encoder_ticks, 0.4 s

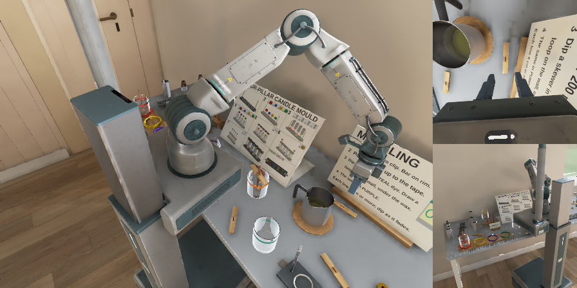R joints 19 56 -47 98 51 50 0, 398 -416 136, -1 0 -100, 100 3 -1, 41. Torso joints 603. Base. Camera -290 -485 784, 52 55 -65, 71 -70 -2
2260,2685,1514,3162,2629,2620,2050,41,603,0,0,2048

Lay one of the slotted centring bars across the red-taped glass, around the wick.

2285,2760,1560,3149,2697,2562,2078,41,602,0,0,2048
